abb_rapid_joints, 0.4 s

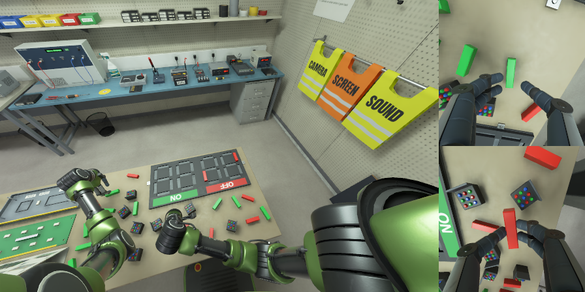R joints -68 0 115 -33 -90 -130, 287 133 875, 0 1 -100, -98 -19 0, 13, tips 0 -16 145, 12 14 146, -12 15 146. L joints 36 21 83 16 -67 156, 569 537 852, 0 0 -100, 98 22 0, 29, tips 0 24 145, 12 -23 146, -12 -23 146. Torso joints 624. Base. Camera 109 -12 1626, 63 -12 -76, -19 -98 0
T_ROB_R: MoveAbsJ [-68.1,-0.3,114.8,-32.7,-89.6,-130.0], vmax, fine, tool0;
T_ROB_R: g_MoveTo 13.1;
T_ROB_R: Set_thumb [0.0,-15.8,145.3];
T_ROB_R: Set_index [11.5,14.2,146.1];
T_ROB_R: Set_middle [-11.5,14.6,145.9];
T_ROB_L: MoveAbsJ [35.5,21.4,82.5,15.6,-66.8,155.8], vmax, fine, tool0;
T_ROB_L: g_MoveTo 29.5;
T_ROB_L: Set_thumb [0.0,23.7,145.3];
T_ROB_L: Set_index [11.5,-22.5,146.4];
T_ROB_L: Set_middle [-11.5,-23.2,146.4];
Set_torso [624.0];
Set_base [0.0,0.0,0.0];

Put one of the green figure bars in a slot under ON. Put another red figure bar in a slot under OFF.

T_ROB_R: MoveAbsJ [-67.7,-0.4,114.8,-32.5,-89.3,-130.4], vmax, fine, tool0;
T_ROB_R: g_MoveTo 0.2;
T_ROB_R: Set_thumb [0.0,-5.8,141.5];
T_ROB_R: Set_index [11.5,4.7,142.5];
T_ROB_R: Set_middle [-11.5,5.4,142.5];
T_ROB_L: MoveAbsJ [35.5,21.1,81.5,15.7,-65.5,155.3], vmax, fine, tool0;
T_ROB_L: g_MoveTo 29.8;
T_ROB_L: Set_thumb [0.0,23.5,145.3];
T_ROB_L: Set_index [11.5,-22.4,146.3];
T_ROB_L: Set_middle [-11.5,-23.6,146.5];
Set_base [0.0,-0.1,0.0];
